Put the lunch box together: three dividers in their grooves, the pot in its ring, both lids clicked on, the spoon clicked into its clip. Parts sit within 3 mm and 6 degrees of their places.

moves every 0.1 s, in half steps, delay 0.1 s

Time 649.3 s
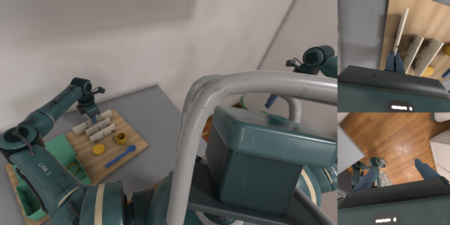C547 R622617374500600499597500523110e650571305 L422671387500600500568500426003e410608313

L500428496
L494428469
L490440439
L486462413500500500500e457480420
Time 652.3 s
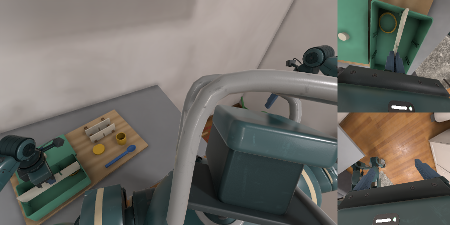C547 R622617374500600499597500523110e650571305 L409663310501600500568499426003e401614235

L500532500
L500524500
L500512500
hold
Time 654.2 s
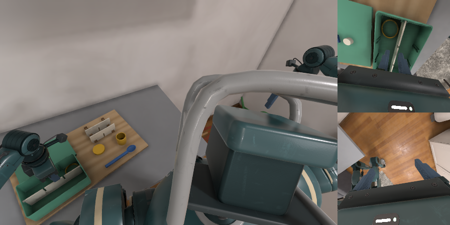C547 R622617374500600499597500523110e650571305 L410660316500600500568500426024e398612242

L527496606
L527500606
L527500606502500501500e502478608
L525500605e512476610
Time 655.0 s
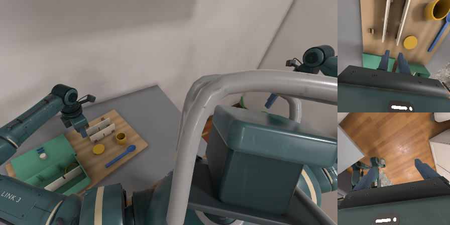C547 R622617374500600500597500523110e650571305 L422658361501600499568499426024e399602290

L512512556
L506518531
hold
L499504502
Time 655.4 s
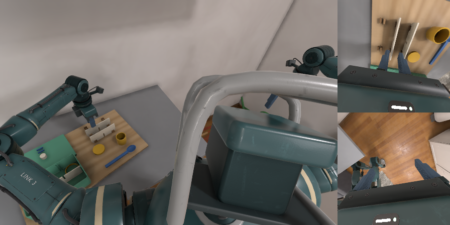C547 R622617374500600499597500523110e650571305 L425661374501600499568499426024e404602302

hold
hold
hold
L497514501
L497530501501500503500
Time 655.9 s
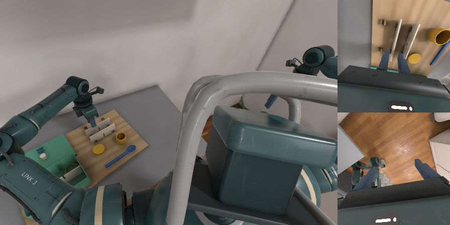C547 R622617374500600499597500523110e650571305 L425661375501600500568499426024e404603302

L498540499
L500540500
L500532500
L500522500
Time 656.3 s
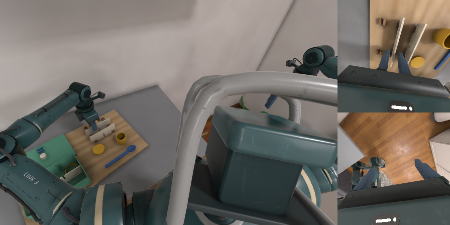C547 R622617374500600499597500523110e650571305 L425669375499600500568501426024e404606303

L500510500
hold
hold
L500500500500500500476
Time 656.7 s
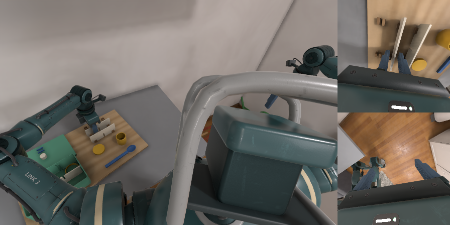C547 R622617374500600499597500523110e650571305 L425672375500600500568501426024e404607303

hold
hold
hold
hold
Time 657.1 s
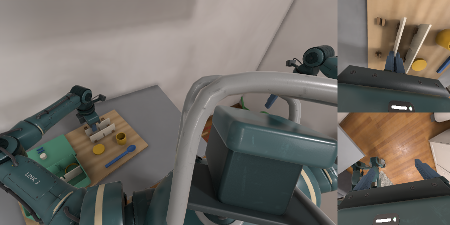C547 R622617374500600499597500523110e650571305 L425672375500600500568501426003e404607303

hold
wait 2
L500484500
L500464500
L500442500e500472496
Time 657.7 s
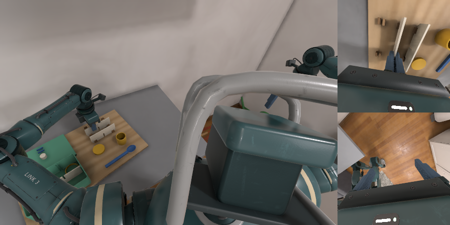C547 R622617374500600499597500523110e650571305 L425669375500600500568500426003e404606303

L500430496500498500500
L493430471500492500500
L485440441500480500500
L477462418500462500500
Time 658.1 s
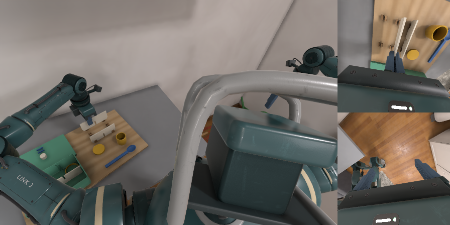C547 R622617374500600499597500523110e650571305 L424655370499600501571501430003e403601300

L477482404498446499500
L475494399498436499500
L474498396498434499500
L474502396498434499500
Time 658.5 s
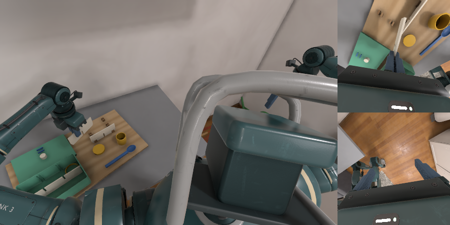C547 R622617374500600499597500523110e650571305 L418651349499600501593501464003e396602281

L474502396498432499500
L476500397500432500500
L476500397500432500500
L474502396498432499500
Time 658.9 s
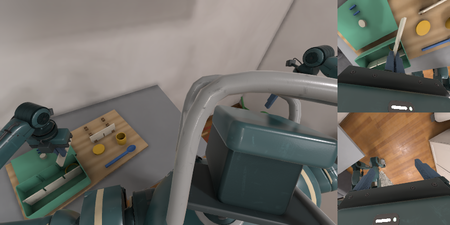C547 R622617374500600499597500523110e650571305 L413651327499600501599500513003e395608257

L475502399498434499500e530540397
L477504409498440499500e534542410
L480508423500446500500e536530424
L487512446498464499500e528510442
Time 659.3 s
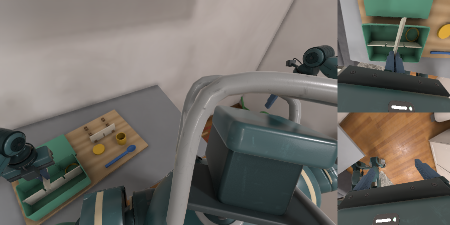C547 R622617374500600499597500523110e650571305 L408652306500600501582500557003e401616235

L492514468498482499500e518500464
L497510488
hold
hold
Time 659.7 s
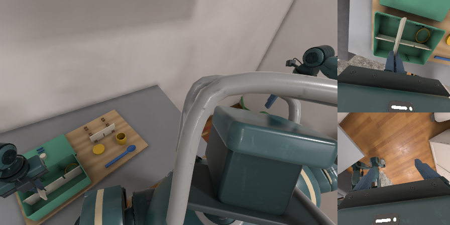C547 R622617374500600499597500523110e650571305 L406654300500600500574500567003e406617227

hold
hold
L500512500
L501524498
L501526498
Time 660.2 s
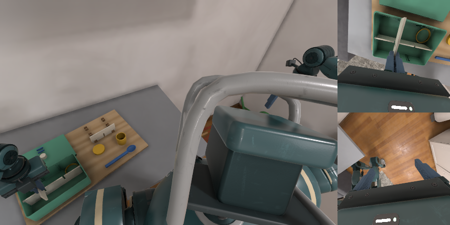C547 R622617374500600499597500523110e650571305 L406655300500600500574500567003e406617227

L500526500
L500532500
L500536500
L500540500
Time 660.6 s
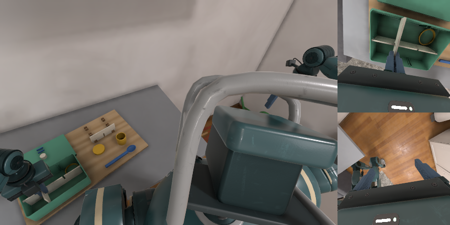C547 R622617374500600499597500523110e650571305 L406662300500600500574500567003e406616226

L500540500
L500536500
L500524500e502506496
L500512500
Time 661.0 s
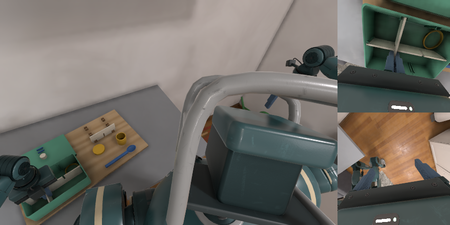C547 R622617374500600499597500523110e650571305 L406670300500600500574500567003e407616225

hold
L500504500502500501500
hold
L500504500500500500521
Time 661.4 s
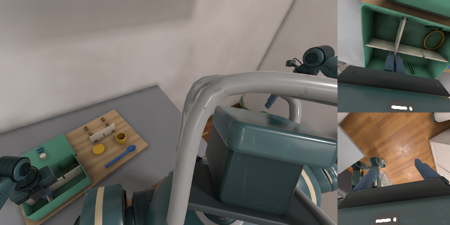C547 R622617374500600499597500523110e650571305 L406671300500600500574500567003e407616225

hold
hold
hold
hold
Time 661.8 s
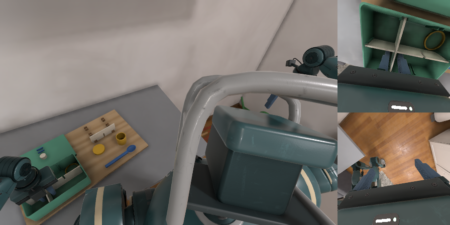C547 R622617374500600499597500523110e650571305 L406671300500600500574500567024e407616225

hold
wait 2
L500476500
L501454503
L509444524502506501500
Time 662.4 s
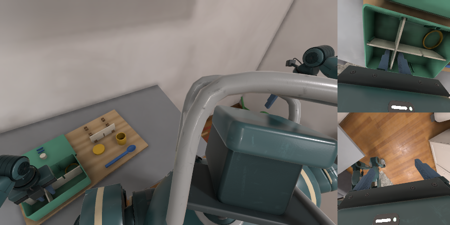C547 R622617374500600499597500523110e650571305 L406668300500600500574500567024e407616225

L518448548500514500500
L528468569498532499500
L532486584500552500500
L534496590500562500500
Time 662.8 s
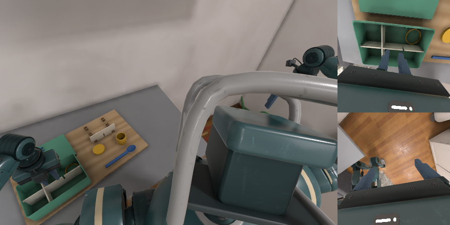C547 R622617374500600499597500523110e650571305 L411659312500600500585500553024e401614235

L536500591500566500500
L536500591500568500500
L534500590500570500500
L534500590503570499500e500474598
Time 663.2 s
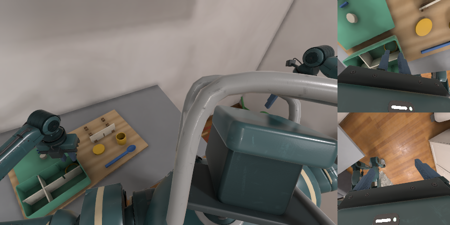C547 R622617374500600499597500523110e650571305 L419658332500600500600500505024e395608258

L536500591503568499500
L534498590502568501500
L535502588500568500500
L534504585500562500500
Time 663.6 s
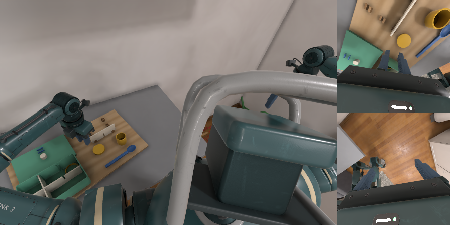C547 R622617374500600499597500523110e650571305 L427659351500600500589500454024e396604280

L529506577502554501500
L520510553503534499500
L511514529503516499500
L504510511502506501500
